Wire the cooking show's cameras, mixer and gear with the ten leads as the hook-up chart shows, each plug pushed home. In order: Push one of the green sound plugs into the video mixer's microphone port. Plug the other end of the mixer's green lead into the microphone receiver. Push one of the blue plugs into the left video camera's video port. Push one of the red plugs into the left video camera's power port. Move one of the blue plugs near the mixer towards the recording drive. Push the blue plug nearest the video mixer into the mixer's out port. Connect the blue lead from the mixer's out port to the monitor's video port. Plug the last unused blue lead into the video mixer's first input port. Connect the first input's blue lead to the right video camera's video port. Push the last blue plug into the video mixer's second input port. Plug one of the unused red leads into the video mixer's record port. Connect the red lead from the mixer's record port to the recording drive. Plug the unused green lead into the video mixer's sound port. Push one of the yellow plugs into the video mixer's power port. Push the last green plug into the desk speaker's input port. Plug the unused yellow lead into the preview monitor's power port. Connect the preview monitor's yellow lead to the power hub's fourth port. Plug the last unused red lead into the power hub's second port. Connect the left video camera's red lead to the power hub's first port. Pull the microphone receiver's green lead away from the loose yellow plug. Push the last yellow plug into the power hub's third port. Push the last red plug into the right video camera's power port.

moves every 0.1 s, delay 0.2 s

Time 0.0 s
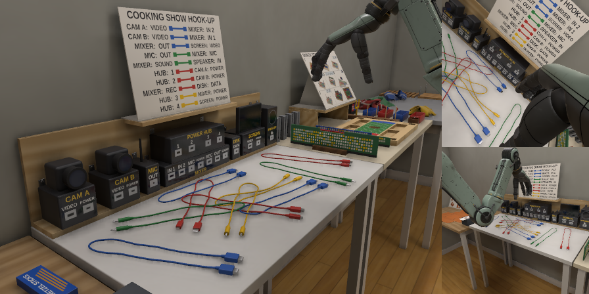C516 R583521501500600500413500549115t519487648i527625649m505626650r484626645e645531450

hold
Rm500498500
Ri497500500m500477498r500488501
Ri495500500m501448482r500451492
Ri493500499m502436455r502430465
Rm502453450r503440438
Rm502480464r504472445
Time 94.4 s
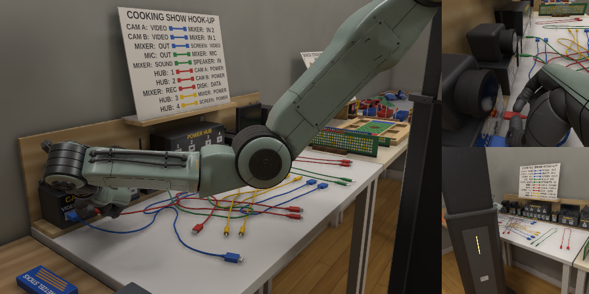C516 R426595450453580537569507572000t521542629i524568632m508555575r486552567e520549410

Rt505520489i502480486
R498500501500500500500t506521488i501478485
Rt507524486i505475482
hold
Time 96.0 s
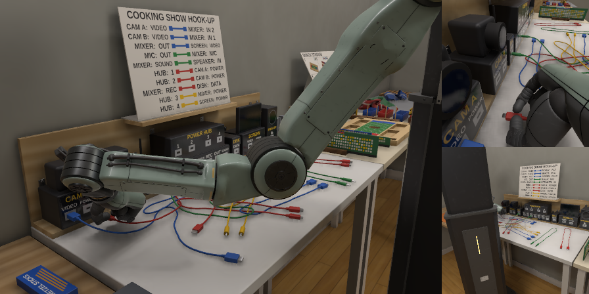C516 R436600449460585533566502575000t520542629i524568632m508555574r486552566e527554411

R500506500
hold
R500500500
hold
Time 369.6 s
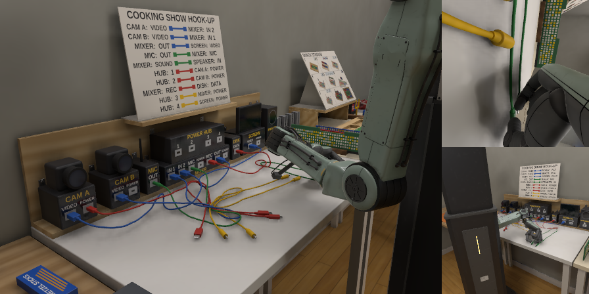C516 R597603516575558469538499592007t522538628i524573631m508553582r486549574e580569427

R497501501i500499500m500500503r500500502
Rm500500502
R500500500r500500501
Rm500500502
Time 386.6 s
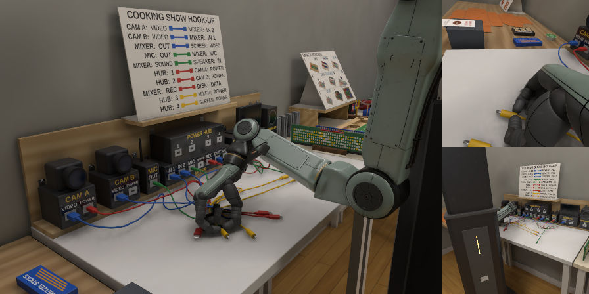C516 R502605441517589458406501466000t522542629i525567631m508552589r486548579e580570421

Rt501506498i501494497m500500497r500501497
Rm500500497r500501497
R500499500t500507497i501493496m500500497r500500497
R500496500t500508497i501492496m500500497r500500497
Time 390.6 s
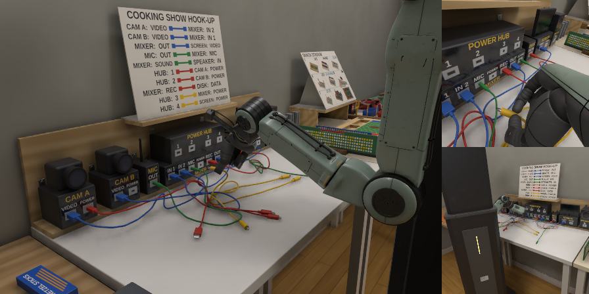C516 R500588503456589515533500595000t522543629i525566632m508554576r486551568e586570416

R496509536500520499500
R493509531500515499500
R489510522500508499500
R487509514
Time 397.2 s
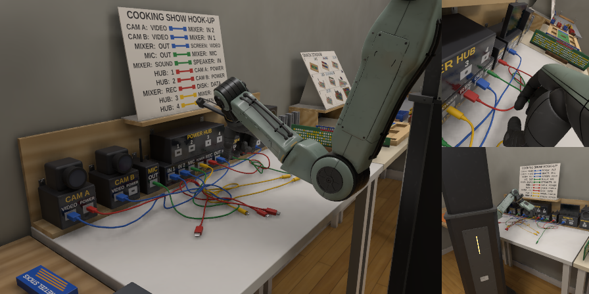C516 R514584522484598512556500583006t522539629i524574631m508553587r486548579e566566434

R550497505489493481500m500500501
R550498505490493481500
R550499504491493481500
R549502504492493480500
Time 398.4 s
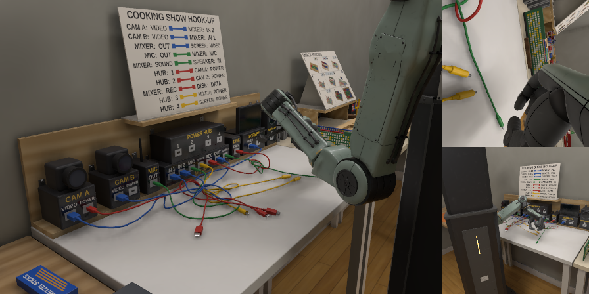C516 R581590524561577482526501596005t522539629i524574631m508553589r486548579e578569431

R512515501500497497500
R505509501
hold
R500500500
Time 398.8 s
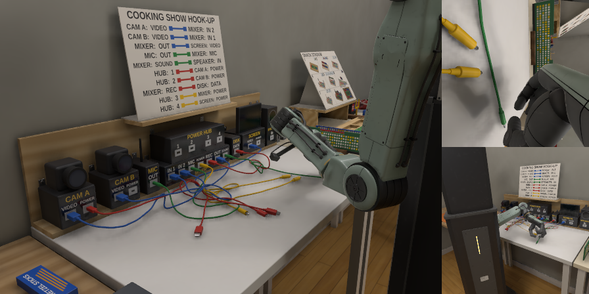C516 R591598525569571484522500598005t522539629i524574631m508553589r486548579e581569426

hold
R501500500t500498500i500502500
R504503500501500500500
R506507499t500498500
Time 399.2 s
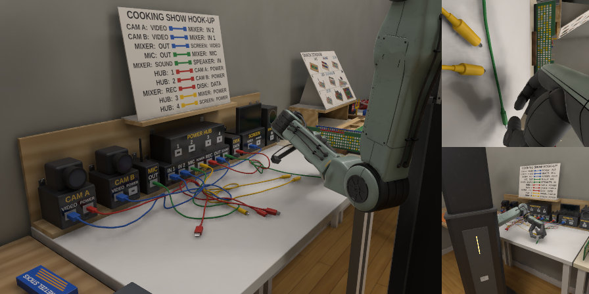C516 R591598526569571485521500598005t522539629i524574631m508553589r486548579e581569426

R507510498
R507511498501500500500
R504509499
R501505500
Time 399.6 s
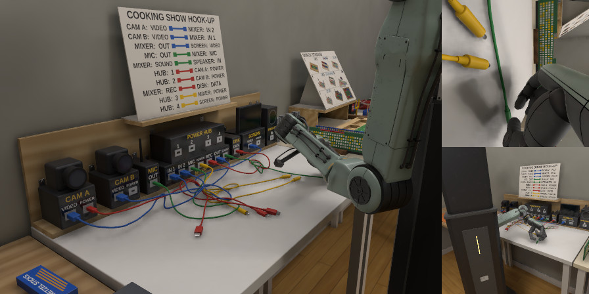C516 R594602525569571485521499598008t522537629i524576631m508553589r486548579e582570424

hold
R500501500
hold
hold
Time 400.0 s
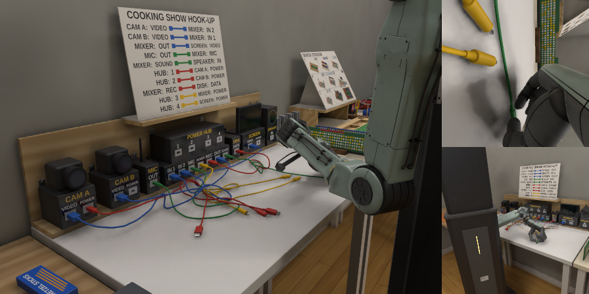C516 R594604525569571486521499598008t522537629i524576631m508553589r486548579e583570423

Rt500502500i500498500
Rt500506500i500495500
Rt500505500
Ri501495500
Rt500502500i501495500
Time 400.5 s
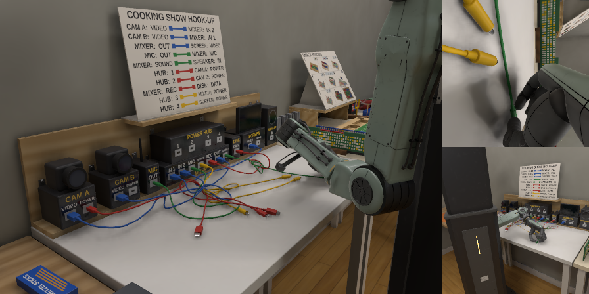C516 R594604525569571486521499598005t522539629i524574631m508553589r486548579e583570423

Rt500502500i501495500
Rt500503500i500495500
Rt500499500i500498500
Rt501508495i501492495m500500498r500500499
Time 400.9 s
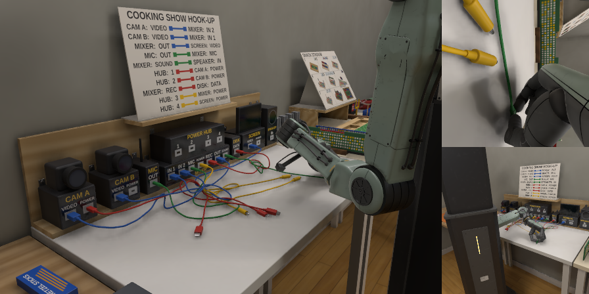C516 R594604525569571486521498598000t522543629i525568631m508553589r486548579e583570423

Rt502516490i503485490m500500496r500500496
Rt503519489i504484489
Rt502514492i502488492m500500496r500500496
Rt501511494i501491494m500500496r500500497
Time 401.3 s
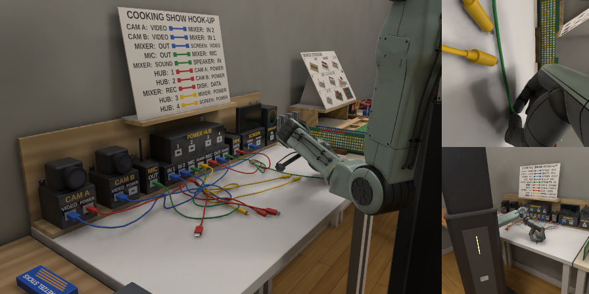C516 R594604525569571486521499598000t522543629i525566631m508553587r486548578e583570423

Rm500500496r500500497
Rm500500496r500501497
Rm500500496r500501497
hold
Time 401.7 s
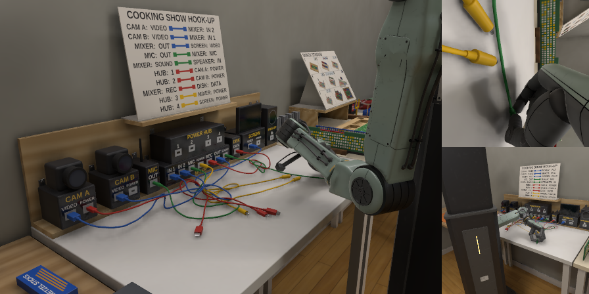C516 R594604525569571486521499598000t522544629i525566630m508553582r486548573e583570423

R500497501i502491495m500500497r500501497
R502494504500498500500
R508491513500492500500m500501498r500501498
R513490521500486500500
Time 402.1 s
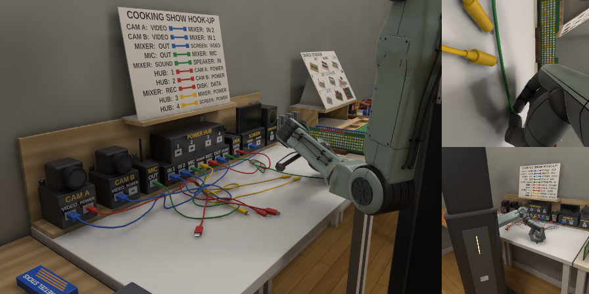C516 R594604525569571486521499598000t522544629i525566630m508553578r486550570e583570423

R515491528500483500500t502513493i502489493m500501499r500502499
R515494534500481499500t502515491i502486491
R513497536501480499500t503518490i503484490
R512499536501480499500t503520488i502482488
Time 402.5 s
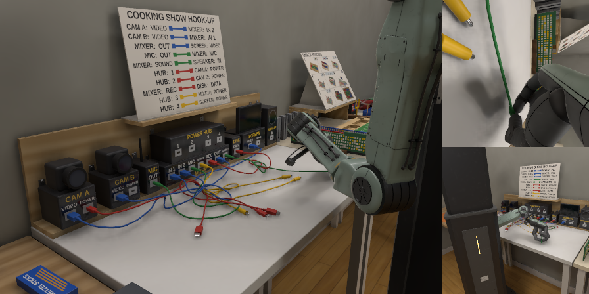C516 R599600534571571498503499600000t522544629i525566630m508554576r486551568e584570423

R511500535501481500500t504521487i502480486
R510502533501482500500t504522486i504479485
R509503531501484500500t505524485i505477485
R508506529501487500500i505478485
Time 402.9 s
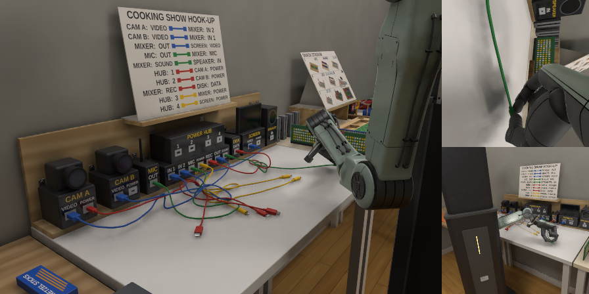C516 R605599551569570519474500597000t522544629i525566631m508554576r486552568e584569428

R507506525501489500500
R505507520501491501500
R502507511501494501500
R501506503
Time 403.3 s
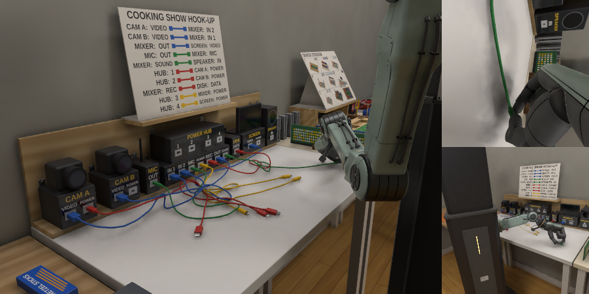C516 R608601565564569532455500589000t522544629i525566631m508554576r486552568e586568435

R500503500t504523485i505479485
Rt504519489i504483489m500500499r500500499
Rt503515492i503486492m500501497r500501498
Rt502512494i502489494m500501498
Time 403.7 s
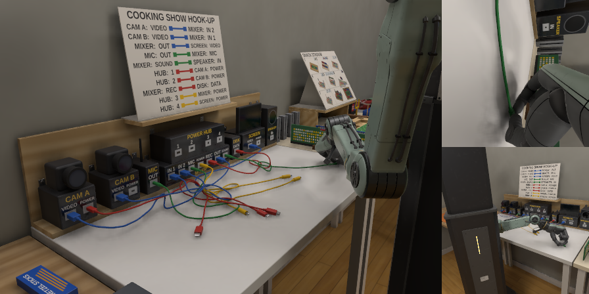C516 R609603568562570536451498587000t522544629i525566631m508554576r486552568e587568437

Rt502510495i502491495m500500499r500500499
Rt501504498i501497498m500499501r500500501
Rt500499500i500501500m500499502
Rr500500501
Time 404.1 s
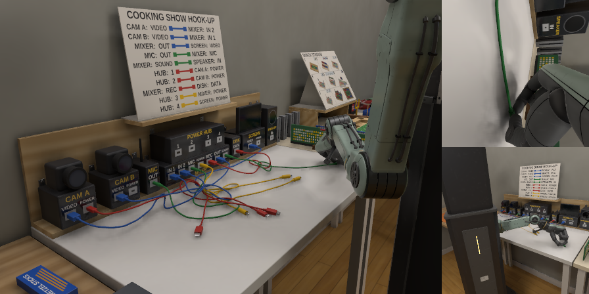C516 R609603568562570536451498587000t522544629i525566631m508555574r486553566e587568437

Rt500498500
Ri499501500
Rt500496500i499504500
Rt500494500i499508500m500499504r500498504
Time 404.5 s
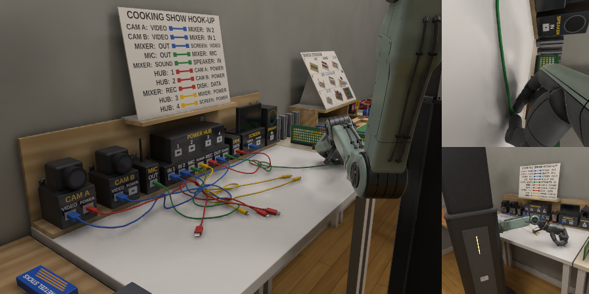C516 R609604568562570536451498587000t522543629i525567631m508554575r486553567e587568437

Rt500493500i499509500m500499507r500497507
Rt500496500m500501508r500497508
Rt501499500m500500507r500498508
Ri500501499m500500506
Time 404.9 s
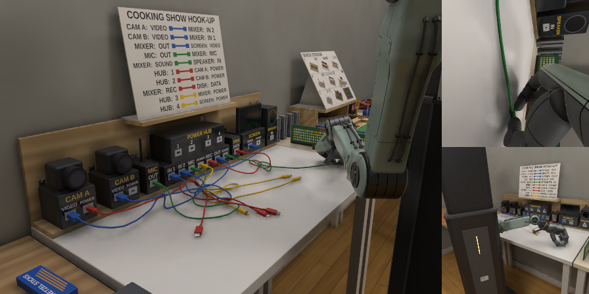C516 R609604568562570536451499587007t522537629i524574631m508553579r486550571e587568437

Ri500500499m500499505r500500504
hold
Rr500500501
Rm500500501
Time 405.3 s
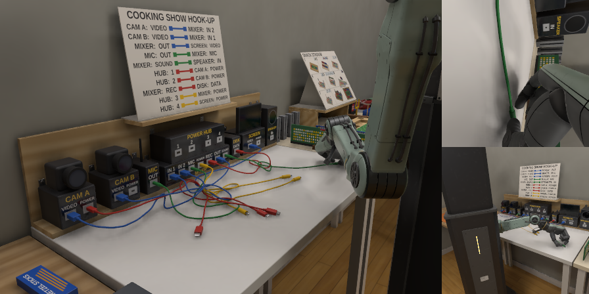C516 R609604568562570536451498587010t522536629i523577630m508553588r486548579e587568437

R500499500
R500493500
R499486500
R497479500499503501500
R494476499498507503500
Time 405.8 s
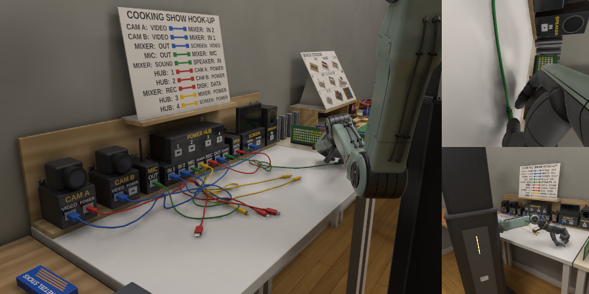C516 R609602568562570536451498587009t522536629i523577630m508553589r486549580e587568437

R488482498497514506500
R482492497496521508500
R479495497496525509500
R480497497496525510500
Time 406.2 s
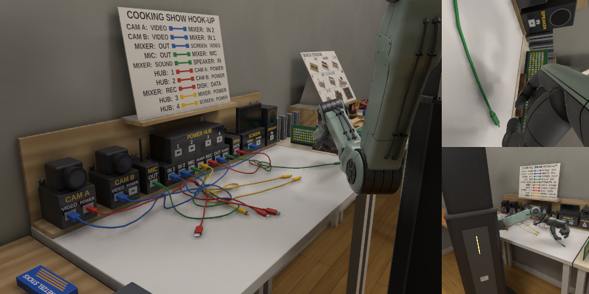C516 R605594566562575524465498594009t523536629i523577630m508553589r486549580e586567440

R484497498498524511500
R489498498499524512500
R493498499500523513500
R495498500502522514500
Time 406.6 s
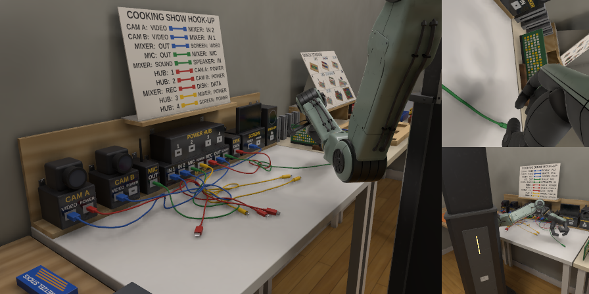C516 R597593564553585499502499600009t523536629i523577630m508553589r486549580e581564451

R496499500503522513500
R496499500504523513500
R495498500506523513500
R496499499506523512500
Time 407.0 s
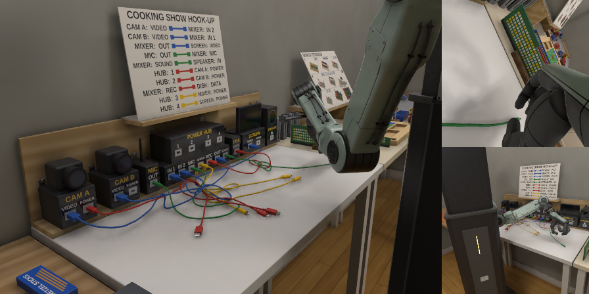C516 R594593564532594488537500593009t523536629i523577630m508553589r486549580e580561458

R498499499507523511500
R500500500508523510500
R501501500508523509500
R502501499509523508500
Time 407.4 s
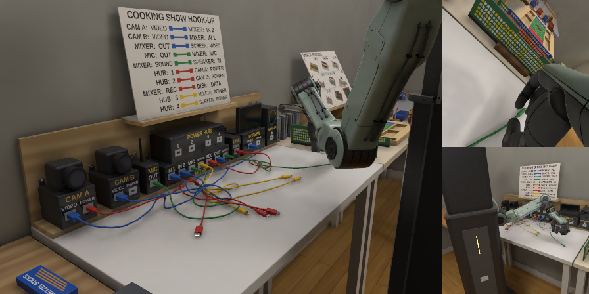C516 R591592563509599491568500574009t523536629i523577630m508553589r486549580e579559461

R502502499509523508500
R501502499510523507500
R501502499511524505500
R501502499511524505500
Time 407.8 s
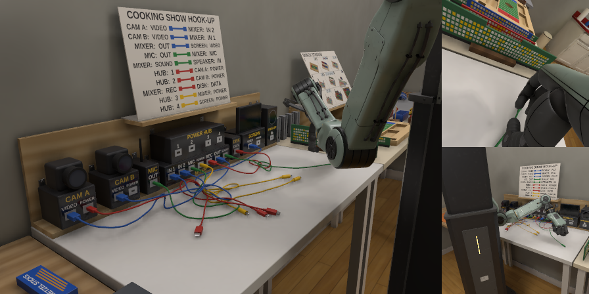C516 R591593564495600505589502545009t523536629i523577630m508553589r486549580e580559461

R502502500511524504500
R505503500510525502500
R507504500508525501500
R507504501508525500500
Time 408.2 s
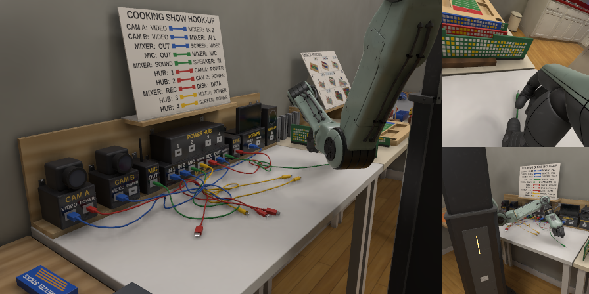C516 R592594564494597524600504509009t523536629i523577630m508553589r486549580e579559461

R508504501507526499500
R509504501507527498500
R509505501506526498500
R510505500505526498500
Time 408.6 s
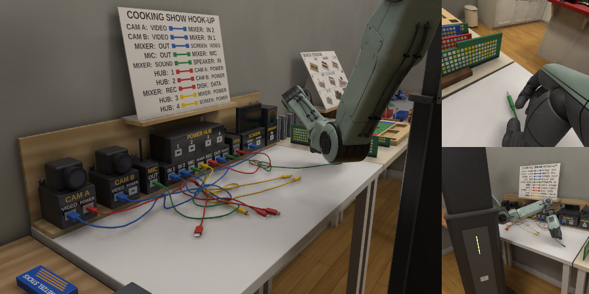C516 R596596565507593536595504470009t523536629i523577630m508553589r486549580e577557465

R512505499504527498500
R513505498502526498500
R511504498501521499500
R507503499501515499500
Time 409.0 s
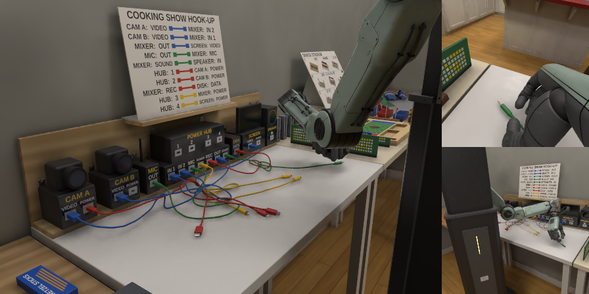C516 R602598565526590536575505435009t523536629i523577630m508553589r486549580e575550475

R504501499500508500500
hold
R500500499500500500500
hold
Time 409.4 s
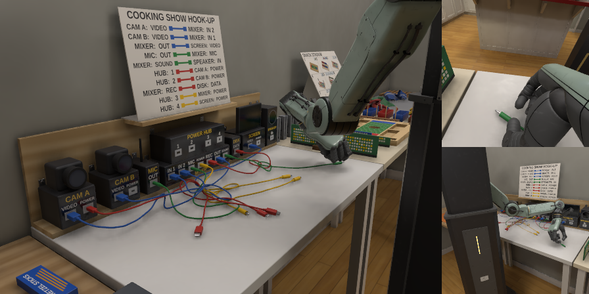C516 R605599564533589532561505421009t523536629i523577630m508553589r486549580e576544483

R500501501
R502504502500502500500i500499500
R503508503499505500500
R504511504499505500500
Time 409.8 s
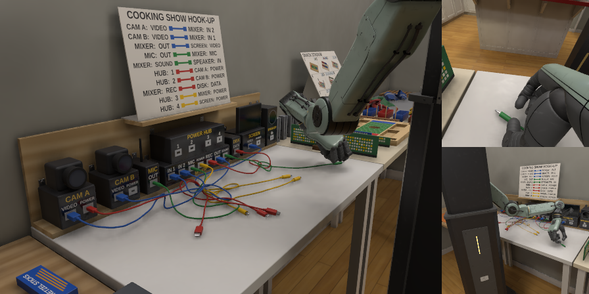C516 R605600565533589531561505421009t523536629i523577630m508553589r486549580e576544483

R504512503500504500500
R502509502500503500500
R500505500
R499502500
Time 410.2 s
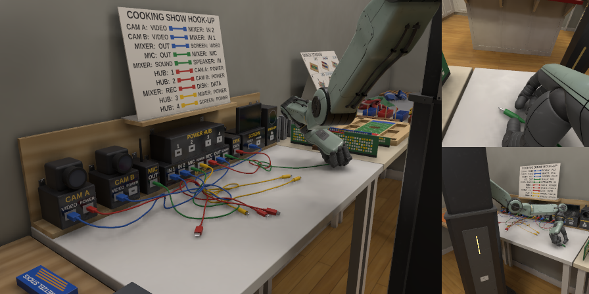C516 R607605566536589528555504417009t523536629i523576630m508553589r486549580e576539489

R500501500
R500500500
hold
Rt500501500i500498500
Rt500504500i501495500
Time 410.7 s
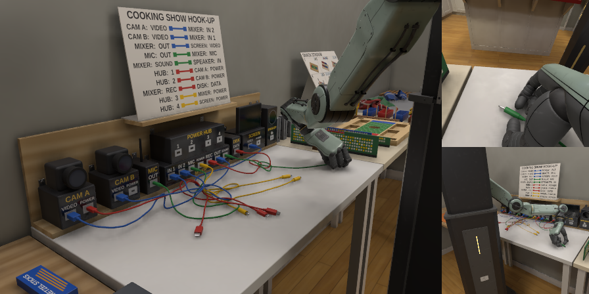C516 R607606566536589528555504416009t523536629i523576630m508553589r486549580e576537490

hold
Ri501495500
Rt499502499i500495500
Ri500495500
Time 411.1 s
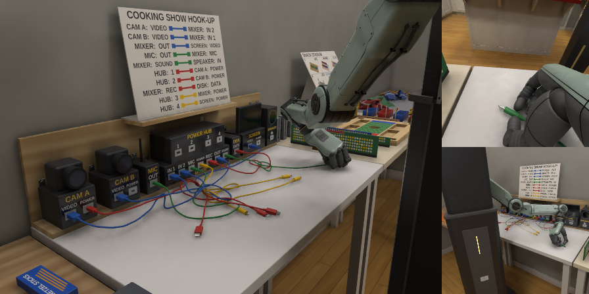C516 R607606566536589528555504417004t523540629i524572630m508553589r486549580e576537490

Rt500503500i500495500
Rt500504500i500495500
Rt500499500i500499500
Rt501507496i502492495m500500498r500500498
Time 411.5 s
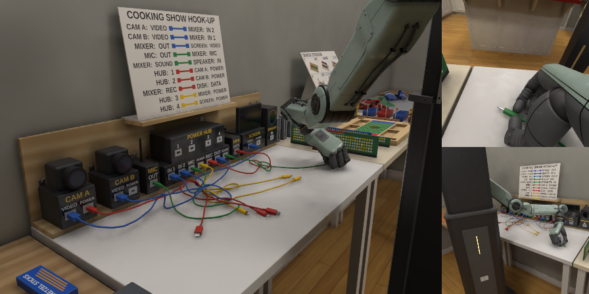C516 R607606566536589528555504417000t522542629i525566631m508553589r486549580e576537490

Rt503516491i504485489m500499496r500500496
Rt504523486i505480485
Rt503519489i504483488m500500496r500500496
Rt502516492i503485491m500500496r500500497
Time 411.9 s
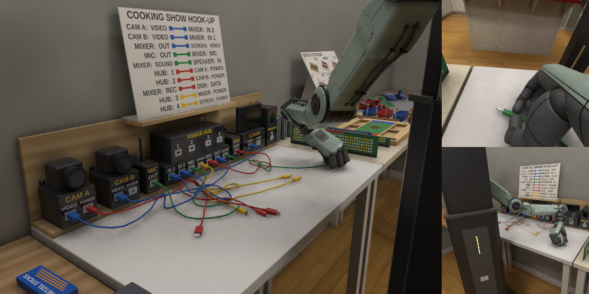C516 R607606566536589528555504417000t522543628i525565630m508552587r486549577e576537490

Rt501512495i502489494m500500496r500500497
Rt501511495m500500496r500501497
Rm500500496r500501497
hold
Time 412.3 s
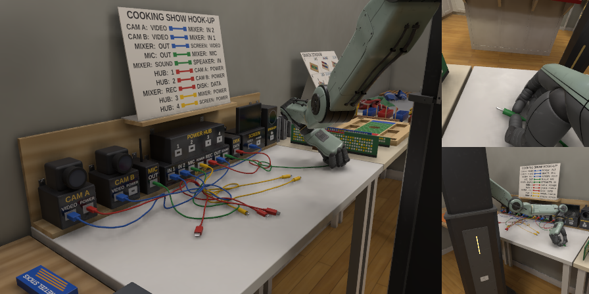C516 R607606566536589528555504417000t522543628i525565631m508552582r486549573e576537490

Rm500500497r500501497
R500497500
R500494500m500501498r500501498
R500491500
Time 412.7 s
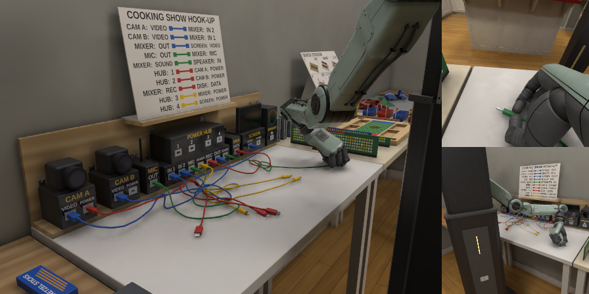C516 R607606566536589528555504417000t522543628i525565631m508552578r486550569e576537490

R500490499
R500494499
hold
hold
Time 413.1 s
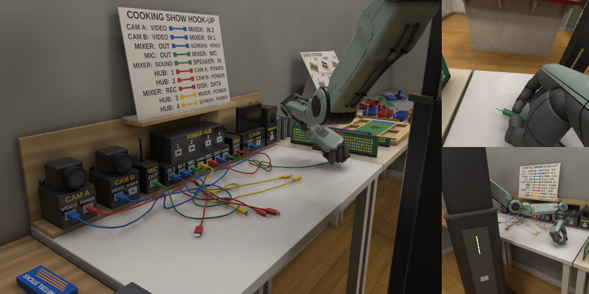C516 R607602566536589528555504417000t522543628i525565631m508553576r486551568e576538489

R499497502500494500500
R497494503500487500500
R493492505501481500500t502512494i503488492m500501499r500501499
R491491509501476500500
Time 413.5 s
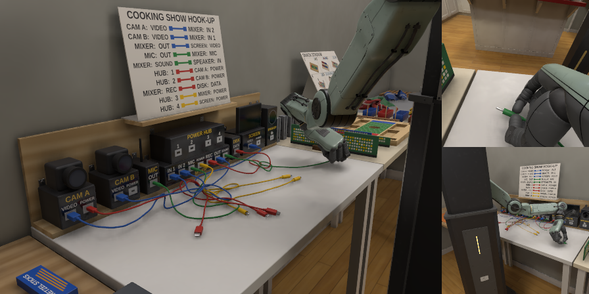C516 R606601567534589530560504420000t522543628i525565631m508553576r486551568e576540488

R489491513500474500500
R488492516500474500500t502514493i503486491
R488492517501474500500t502513493
R487493518501473500500t502514493
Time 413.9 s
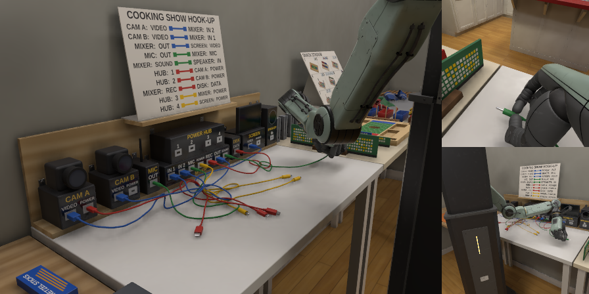C516 R601597572520589540585505447000t522543628i525565631m508554575r486552567e575549478

R487493518501473500500t502516492i503483489
R487493519501474501500t503518490i504481487
R487495521501474501500t503521488i504479485
R487497522501473500500t504523486i505478483
